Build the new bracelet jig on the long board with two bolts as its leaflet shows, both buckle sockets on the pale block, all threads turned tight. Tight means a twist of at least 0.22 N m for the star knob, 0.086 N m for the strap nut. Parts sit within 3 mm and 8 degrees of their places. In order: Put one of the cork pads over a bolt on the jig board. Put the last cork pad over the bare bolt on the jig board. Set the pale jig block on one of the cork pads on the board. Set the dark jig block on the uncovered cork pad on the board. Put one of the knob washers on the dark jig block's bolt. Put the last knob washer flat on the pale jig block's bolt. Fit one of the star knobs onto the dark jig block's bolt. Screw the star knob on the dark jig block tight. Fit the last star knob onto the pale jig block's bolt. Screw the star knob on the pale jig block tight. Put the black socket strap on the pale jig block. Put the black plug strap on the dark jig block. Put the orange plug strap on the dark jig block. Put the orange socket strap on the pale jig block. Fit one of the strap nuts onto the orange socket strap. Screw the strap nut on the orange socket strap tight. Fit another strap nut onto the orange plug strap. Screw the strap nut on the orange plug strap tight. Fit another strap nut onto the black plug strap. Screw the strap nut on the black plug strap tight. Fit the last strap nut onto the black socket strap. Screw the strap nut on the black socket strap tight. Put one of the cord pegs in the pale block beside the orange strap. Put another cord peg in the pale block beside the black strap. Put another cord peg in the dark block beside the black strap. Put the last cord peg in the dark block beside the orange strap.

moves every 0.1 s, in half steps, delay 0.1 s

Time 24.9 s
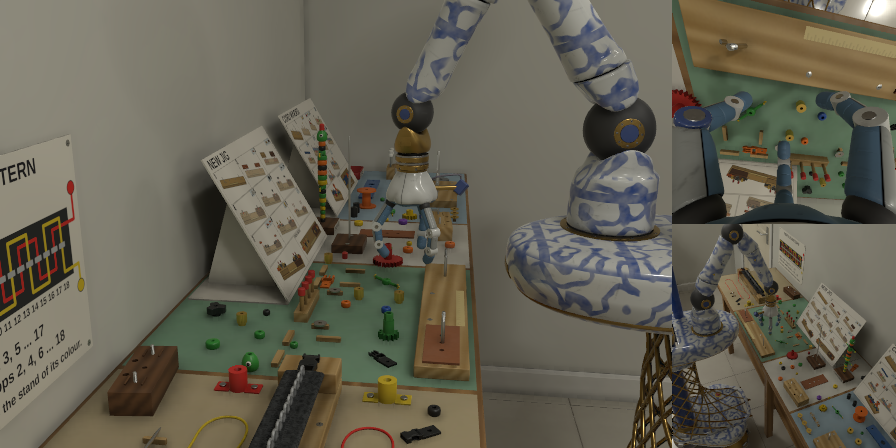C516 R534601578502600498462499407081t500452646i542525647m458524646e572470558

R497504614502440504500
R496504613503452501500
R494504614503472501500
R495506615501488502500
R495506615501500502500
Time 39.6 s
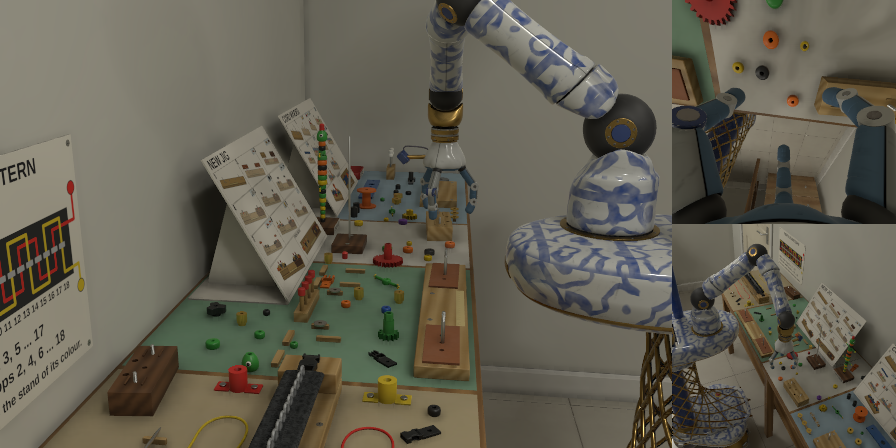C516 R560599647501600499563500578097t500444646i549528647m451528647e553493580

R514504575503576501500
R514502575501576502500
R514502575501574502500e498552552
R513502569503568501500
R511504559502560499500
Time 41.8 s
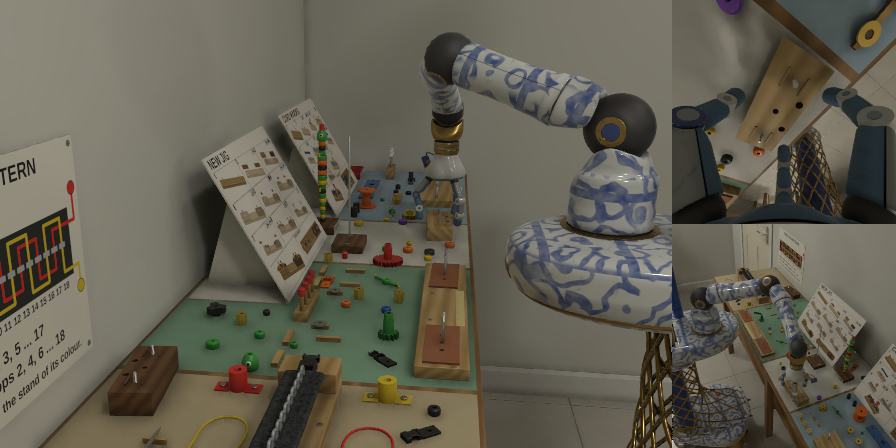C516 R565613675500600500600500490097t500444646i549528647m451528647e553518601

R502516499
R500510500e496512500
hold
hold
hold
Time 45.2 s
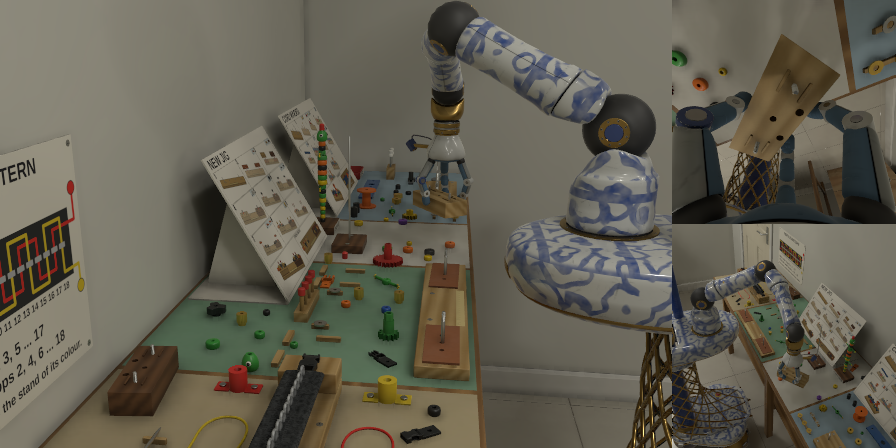C516 R563598664500600501583500556060t500452647i526521645m475521645e554499589

R493484457499426498500
R493484457500426500500e512462470
R493484457498426501500i493490497m507490497
R493484457497426499500
R493484457499426498500
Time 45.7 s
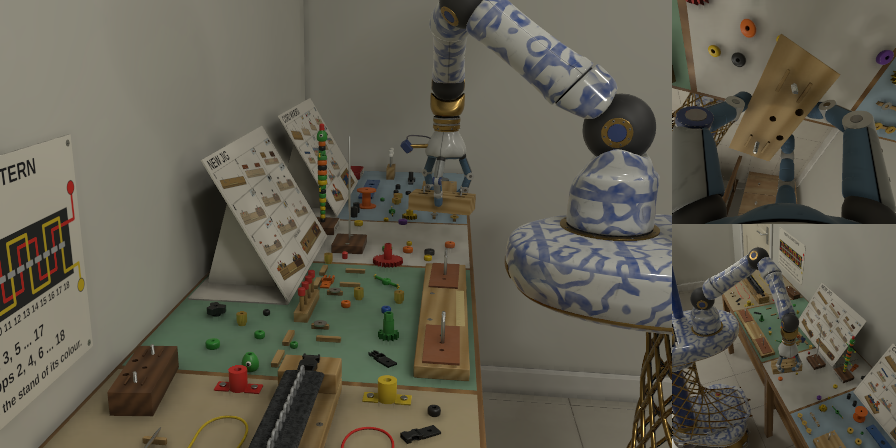C516 R561594651500600500524500597060t500452647i526521645m475521645e559487581

R491484458500426500500
R491484458498426501500
R494484461497432499500
R495486467497442499500
R494490474500456500500e513484485
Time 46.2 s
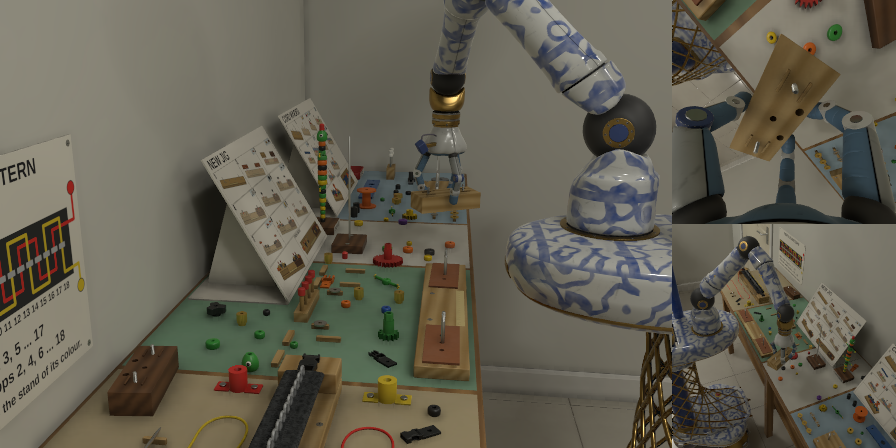C516 R558590640500600500457500590059t500452647i525521645m475521645e567477575

R496494482500472500500
R497496490497484499500
hold
hold
hold
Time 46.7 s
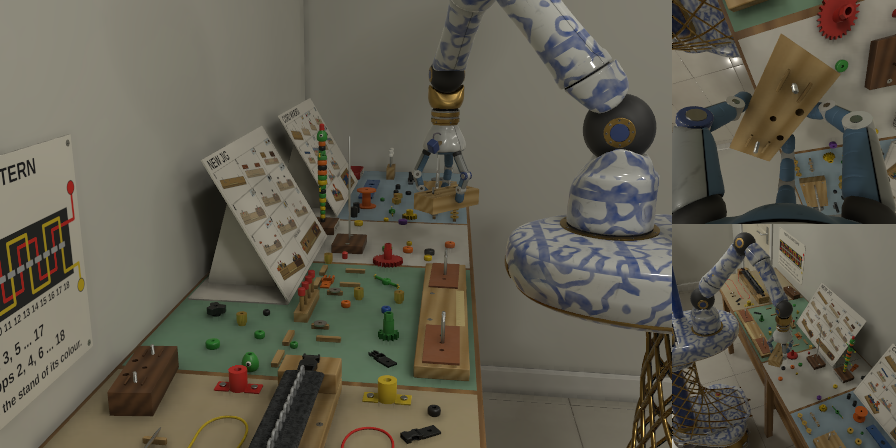C516 R558589637500600500440500580059t500452647i525521645m475521645e568476574

B500501500
B501506500
B501514500
B502521500
B503527501
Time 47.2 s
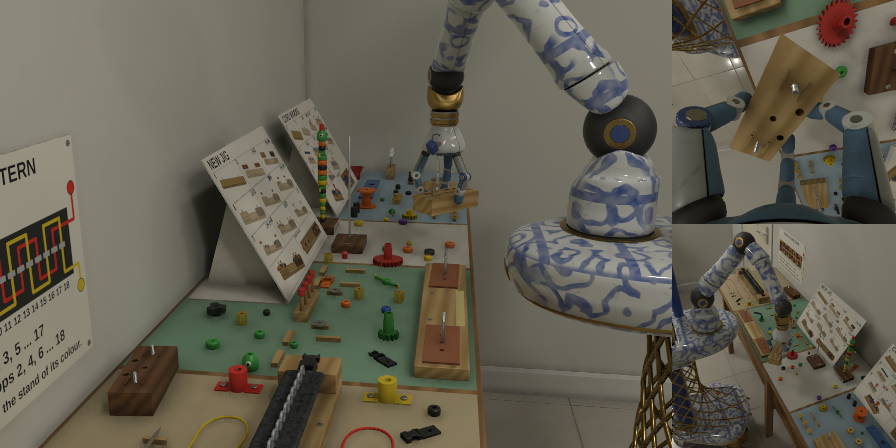C516 R556589631500600499440501580059t500452647i525521645m475521645e566476568

B503532501
Ri494490497m505489497 B503539500
B504545501
B505548501
B505552501
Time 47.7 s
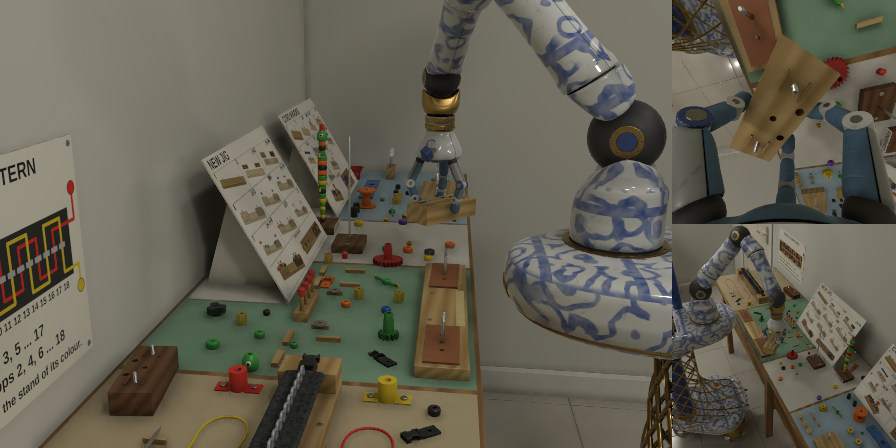C516 R550589609500600499440500580059t500452647i525521645m475521645e561476546

B505555501
B506558501
B506559501
B506558501
B506558501
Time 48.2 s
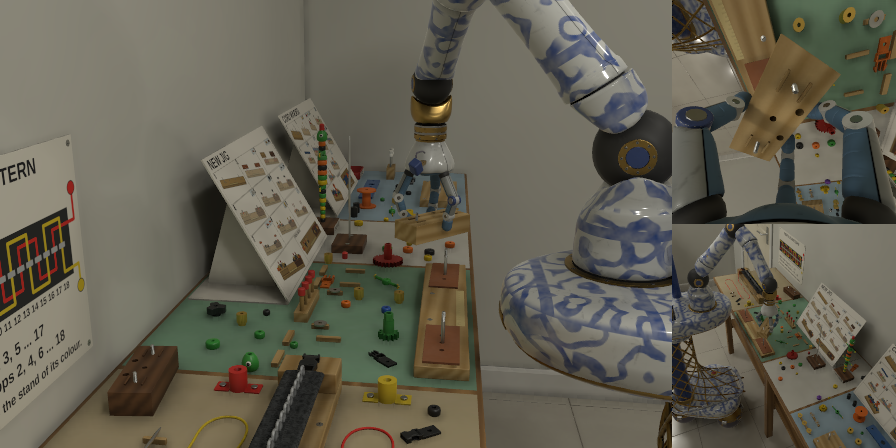C516 R542589578500600500440500580059t500452647i525521645m475521645e553476515

B505556501
B505554500
B505551500
B505547501
B504542501
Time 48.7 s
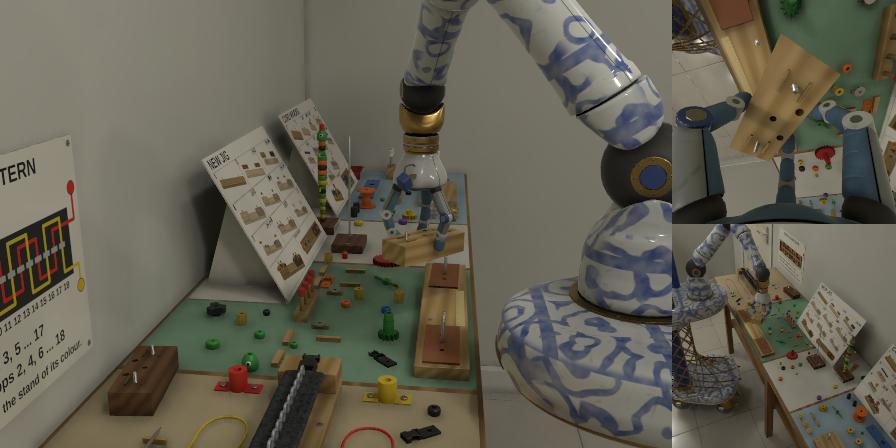C516 R534589549500600500439500580059t500452647i525521645m475521645e545476486

B503537501
B503531500
B503525500
R501500502500500500500 B502518501
B501510500
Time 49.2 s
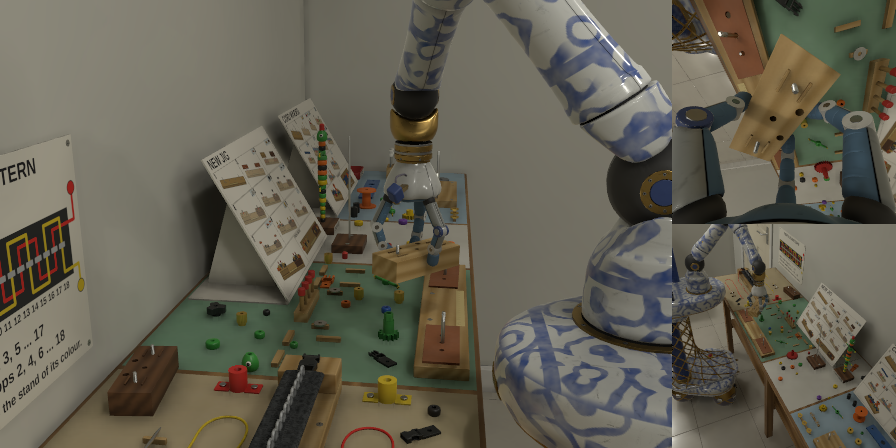C516 R530589533500600500439500579059t500452647i525521645m475521645e542476471

R501498502i495489497m505488497
hold
hold
hold
R498498486500480500500
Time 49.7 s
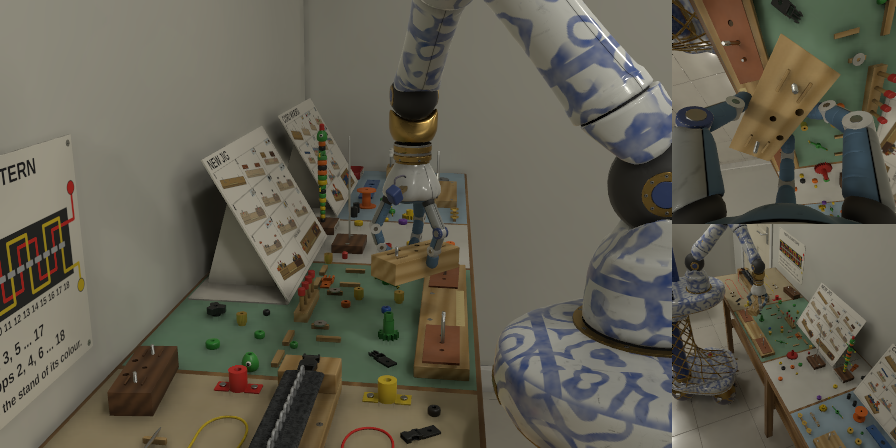C516 R530589533500600500439500580059t500452647i525521645m475521645e541476470

R495498471500456500500
R494498459500438500500
R492498451500426500500
R493498452500430500500
R494500461500440500500
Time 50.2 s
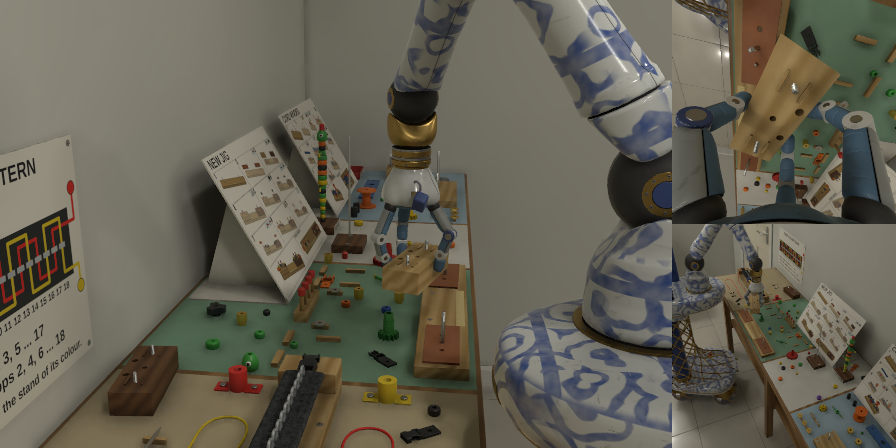C516 R529589522500600500406500534059t500452647i525521645m475521645e549470466

R495512476497462499500
R497522490497486499500
R499516498
hold
hold
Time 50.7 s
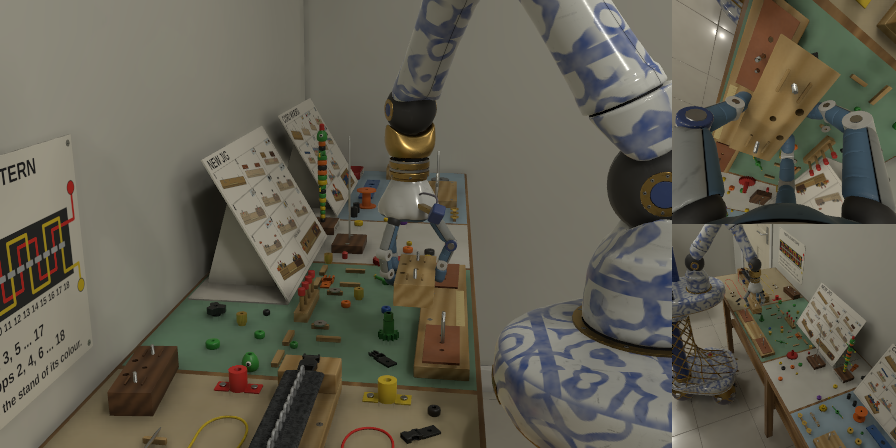C516 R528592519500600500401500517059t500452647i525521645m475521645e548471467

R500498500500500500500
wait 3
R514504487
R527508474502500499500
R531508467
R531510467501500497500
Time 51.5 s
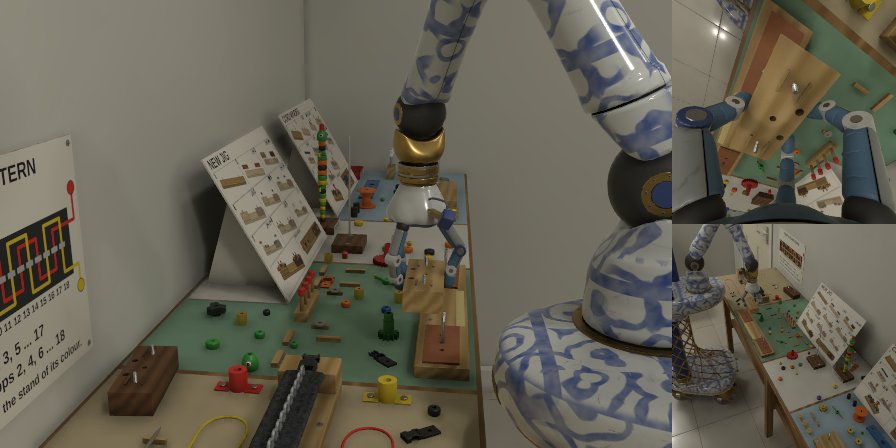C516 R532594514500600501401500517059t500452647i525521645m475521645e551469465

R527510474
R521510479
R512510488
R505510496
R502512499
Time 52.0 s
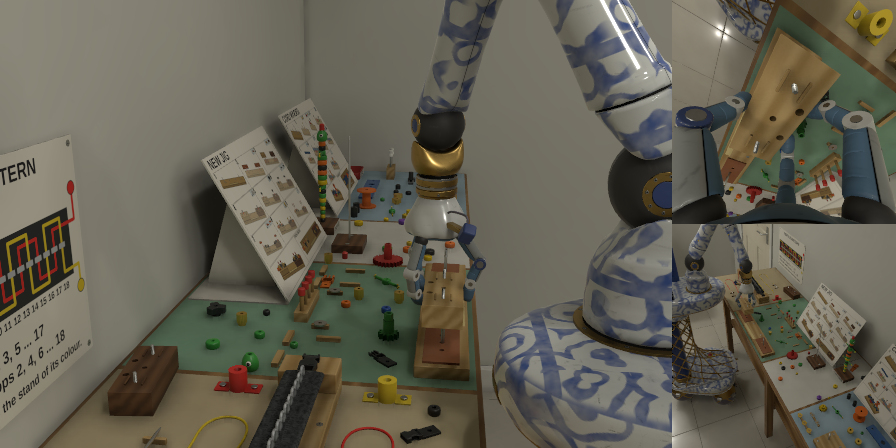C516 R537597509501600501401501517059t500452647i525521645m475521645e552468465

R500510500i496488498m505488497
hold
R500500500
hold
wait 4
R500514500
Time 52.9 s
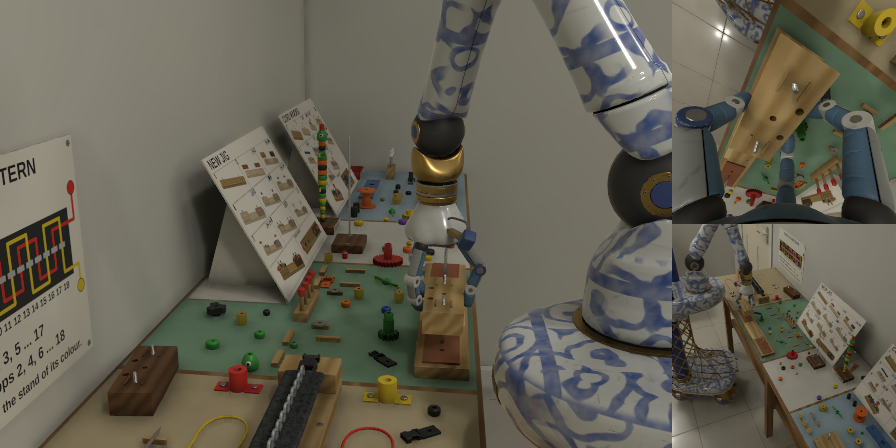C516 R537599509501600501401501517059t500452647i525520645m475521645e551469466

R500532500e475518517
R500538500
R500536500
R500528500
R500518500
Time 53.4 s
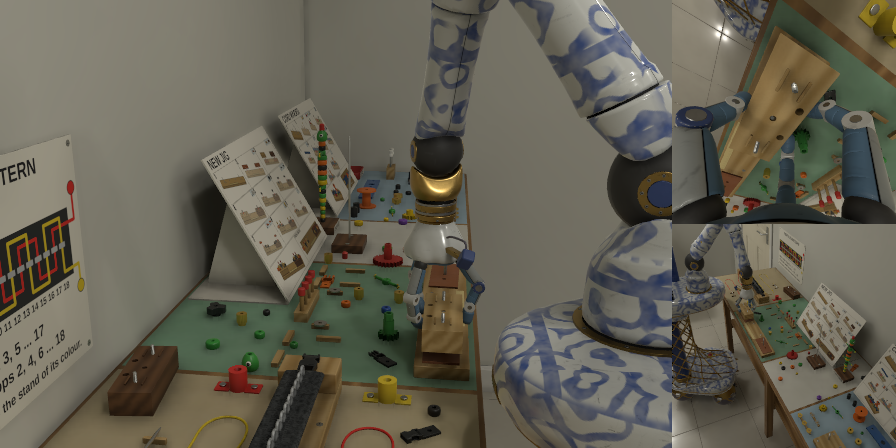C516 R537608509501600501401501517059t500452647i525520645m475521645e545474472

R500512500
R500510500
R500506500
hold
hold
hold
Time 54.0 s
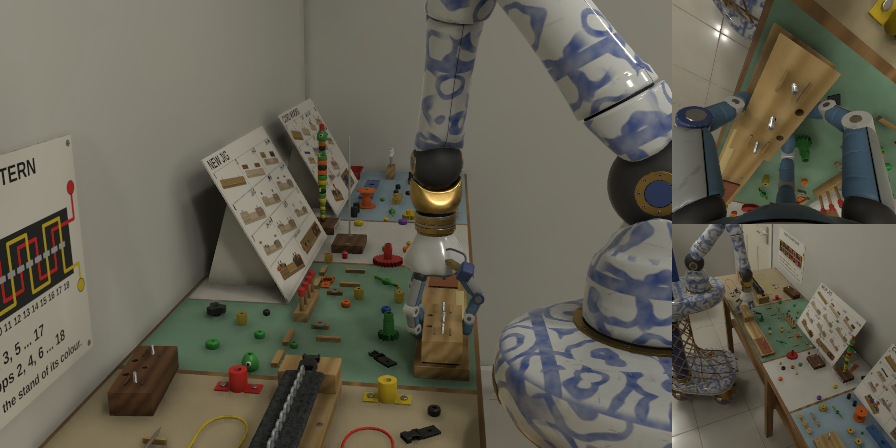C516 R537610509501600501401501517060t500451647i525520645m475521645e545475473

hold
Rt500509499i497495499m503495499
Rt500499500i499500500m501500500
Ri501500500m499500500
Rt500499500i502500500m498500500
Rt500499500i503501500m497501500
Rt500498500i504501500m496501500
Rt500492500i515505501m485505501
R500500500t500493500i517505501m482504501
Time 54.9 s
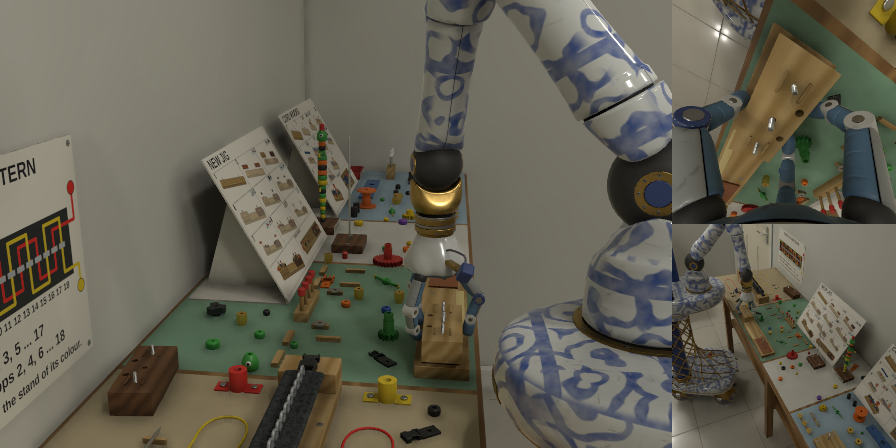C516 R537611509501600501401501517066t500448647i528522645m472523645e545475473

Rt500497500i514503501m486503501
Rt500502500
Rt500504500m498500501
Rt500505500
Rm499499500
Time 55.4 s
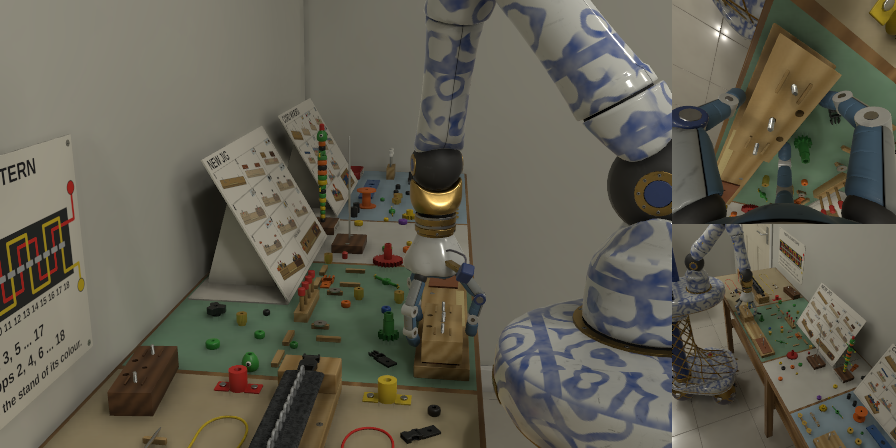C516 R537611509501600501401501517088t500446647i544526646m456526646e545475474

hold
hold
R500482500t500496500i505502500m495503500
R498462501
R490444498m496502500
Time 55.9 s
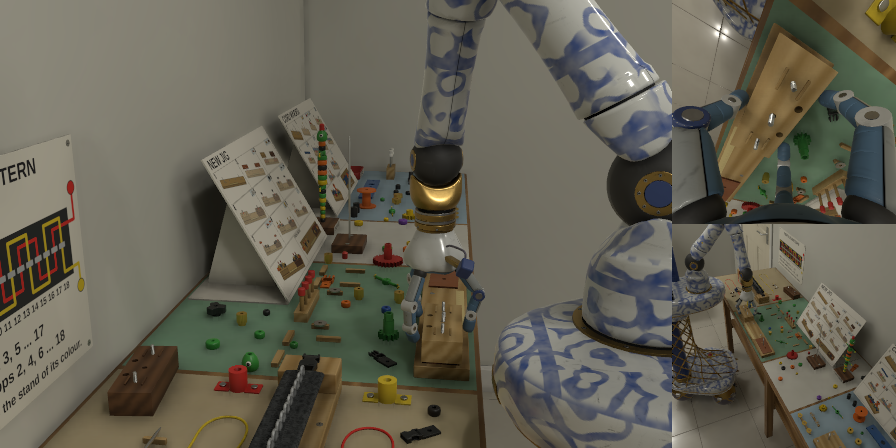C516 R537606509501600501401501516093t500446647i547527647m453527647e547473470

R471436494
R434456487499498503500
R398482482499496503500
R381496479499496503500
R378496476500496504500e451526472
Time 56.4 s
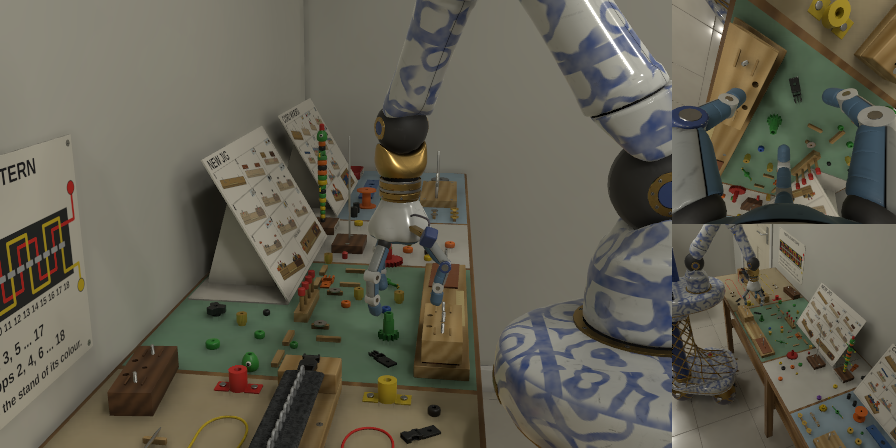C516 R516597505500600500401500514096t500444647i548528646m451528646e544472460

R382496476501496506500
R381496477501498506500
R381498477501498506500
R380500475501496506500
R381502473499496507500
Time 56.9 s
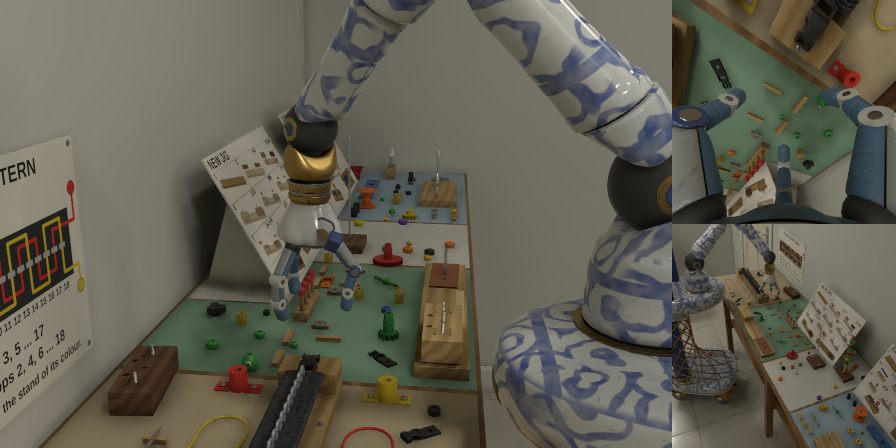C516 R483596499496600501401496511096t500444647i548528646m451528646e530481455

R382506470500496509500
R382508467500496509500
R385508468500496509500e456558488
R382508467500494509500
R385508468502494508500
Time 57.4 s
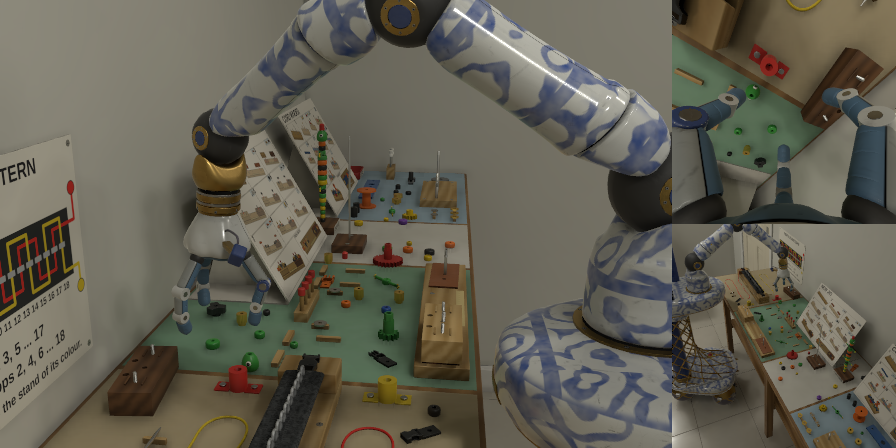C516 R450598490491600501401491507096t500444647i548528646m451528646e517498452

R398508473502496508500
R414512477500498509500
R447520487
R479524497
R494514501
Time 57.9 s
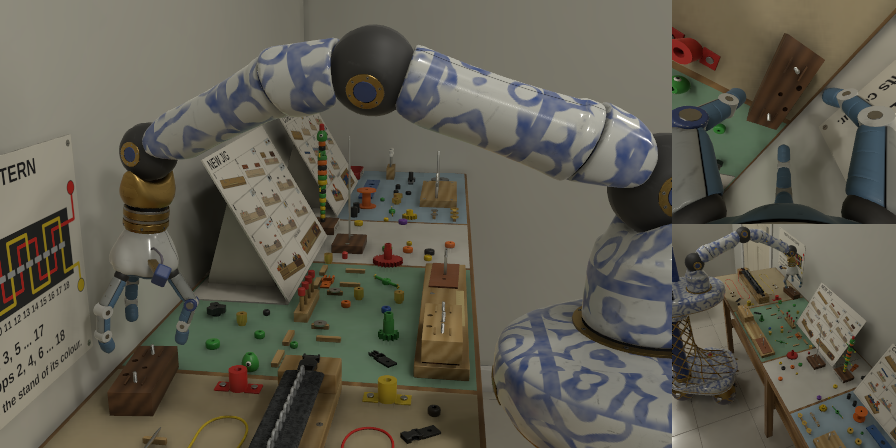C516 R432602485487599501401487505096t500444647i548528646m451528646e510513453

hold
R501500502
hold
hold
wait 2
R497518495501498506500
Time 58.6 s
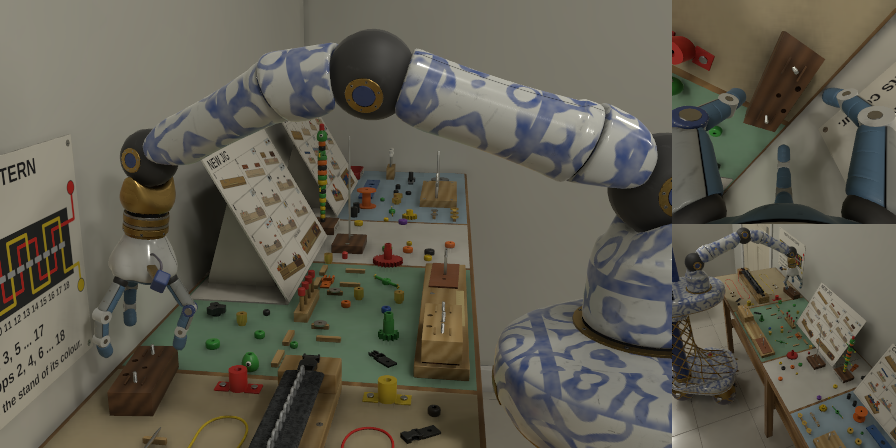C516 R432603485486599501401486505096t500444647i548528646m451528646e510513453

R494536492500498513500
R495536494501498511500
R498530496501500506500
R499526498499500503500
R500522500
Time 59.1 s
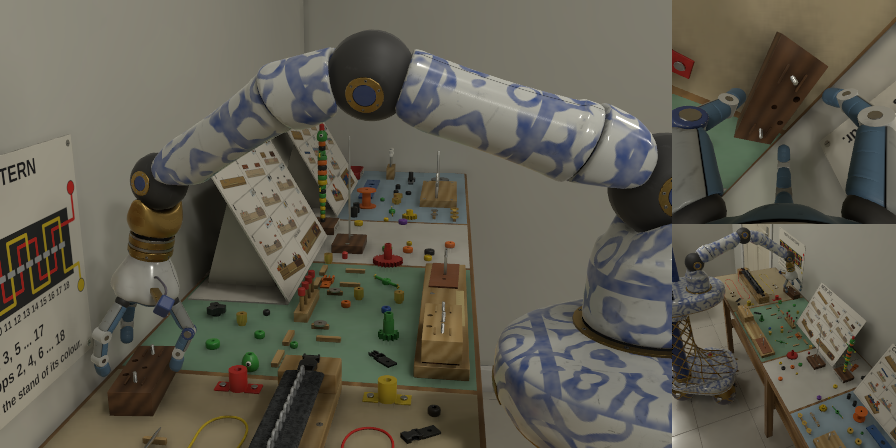C516 R430611484479598501402479504096t500444647i549528646m451528646e510514453

R500520500
R500516500
R500510500
hold
hold
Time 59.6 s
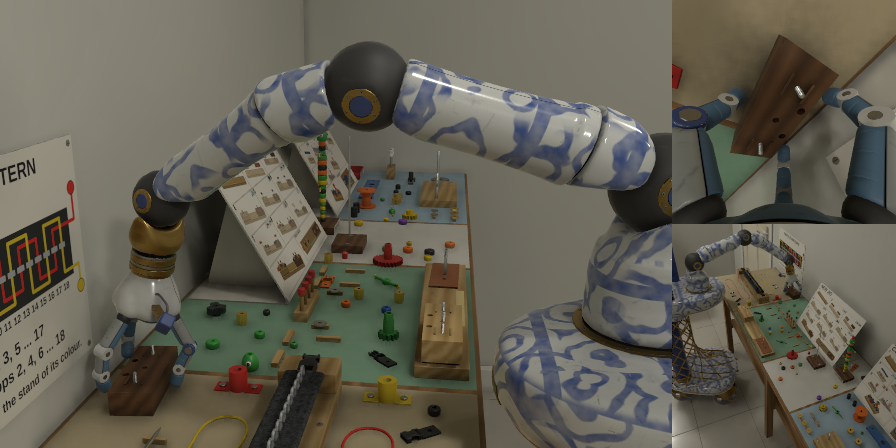C516 R430615484479598501402479504096t500444647i549528646m451528646e509516453

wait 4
Rt500506500i495497500m505497500
Rt500511500i490494500m510495500
Rt500512500i489494500m511494500
Rt500511500i489494500m511494500
Rt500498499i490494500m510494500
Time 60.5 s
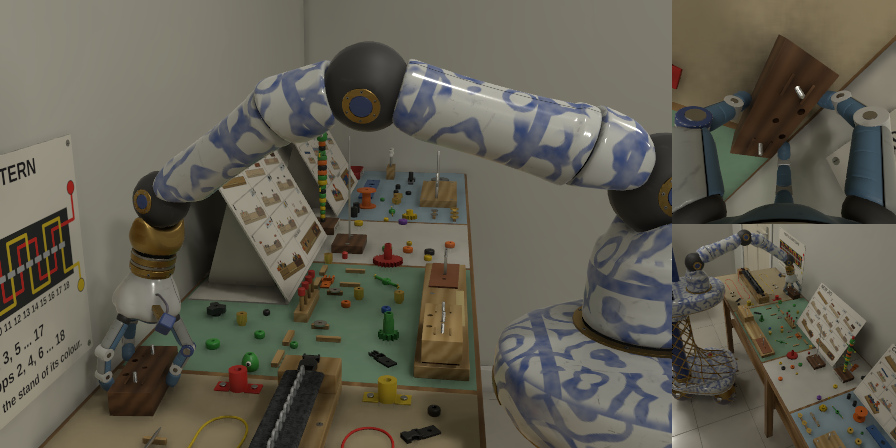C516 R430615484479598501402479504079t500452647i540524647m460524647e509516453

Ri490493500m510493500
Rt500503499i499497499m501497499
Rt500512499i495495498m505495498
Rt500518498i490492496m510492496
Rt500518498i487490496m513490496
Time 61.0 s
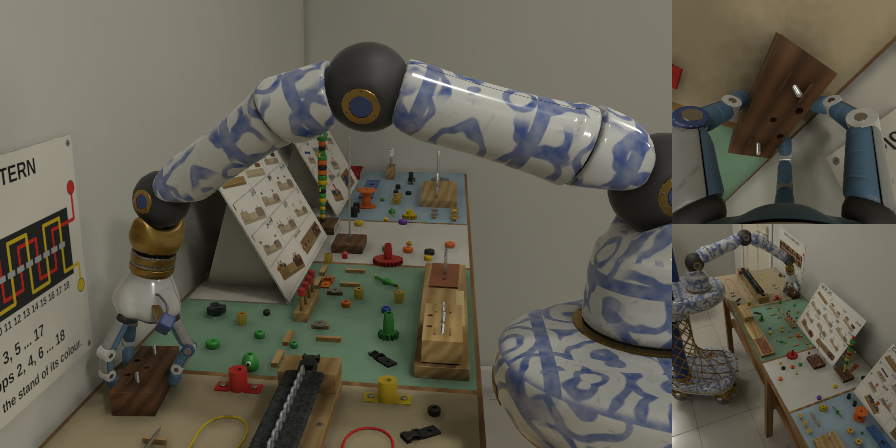C516 R430615484479598501402479504070t500450646i533521646m467521646e509516453

hold
Ri492491497m508491497
hold
hold
R500482500
